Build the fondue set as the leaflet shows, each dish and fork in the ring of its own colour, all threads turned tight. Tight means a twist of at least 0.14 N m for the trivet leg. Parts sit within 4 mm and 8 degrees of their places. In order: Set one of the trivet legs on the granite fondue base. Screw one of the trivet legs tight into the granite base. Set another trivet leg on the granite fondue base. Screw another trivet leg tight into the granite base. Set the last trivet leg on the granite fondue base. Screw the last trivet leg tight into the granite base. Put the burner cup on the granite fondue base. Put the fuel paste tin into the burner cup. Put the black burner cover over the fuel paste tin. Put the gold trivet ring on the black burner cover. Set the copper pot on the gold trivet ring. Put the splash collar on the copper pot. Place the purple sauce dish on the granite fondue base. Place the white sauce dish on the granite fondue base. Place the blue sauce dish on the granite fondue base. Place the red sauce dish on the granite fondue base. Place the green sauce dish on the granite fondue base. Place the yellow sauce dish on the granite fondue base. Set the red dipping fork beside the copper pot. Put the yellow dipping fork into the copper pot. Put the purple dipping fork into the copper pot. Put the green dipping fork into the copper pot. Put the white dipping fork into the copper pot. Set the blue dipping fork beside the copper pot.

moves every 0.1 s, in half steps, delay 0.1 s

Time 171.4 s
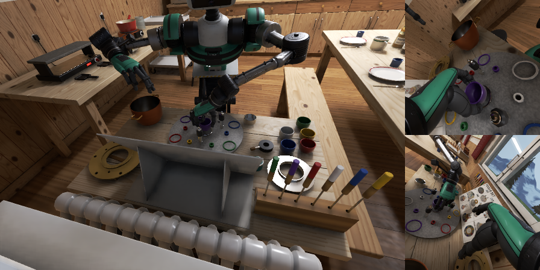C542 R436580411520597484574474438096t515488623i523606624m506606625r490540567l479539560e381569506 L492626408500600498597500474051t515488624i524421625m506422625r490459562l479460556e585565442

L505510503482500505500i499505500r500500497l501499498e520492506
L505510503485500504500t501492499l501499498
L503506502489500502500t500494499i500505499r500499498l500499498
L501508503494500501500t500495499i500504499m500502499
L499508502t500496500i500503500m500501500r499500500l500501500
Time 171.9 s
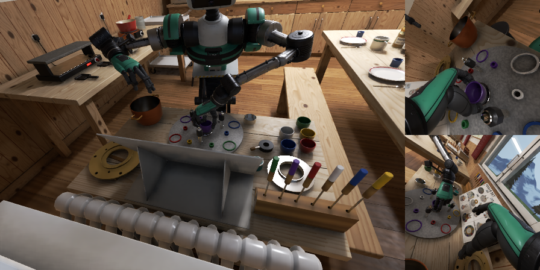C542 R436580411520597484574474438096t515488623i523606624m506606625r490540567l479539560e381569506 L492628408497599487597499474050t516487624i523421626m506423625r490459560l479459554e588564443

L501508506t501496500r500500502l500501502
L503506507
L502504504509500497500t501495500r500500502
L499504497518500495500
L498506492521500495500t501496500
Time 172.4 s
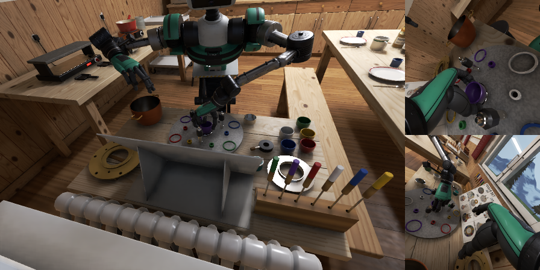C542 R436580411520597483574474438096t515488623i523606624m506606625r490540567l479539560e381569506 L492630409498599490597499474050t515487625i524421626m506422626r490459561l478460556e587566443

L498506492515500496500t501497500
L499504497509500497500l501500501
Lt500497500r500500501
hold
hold
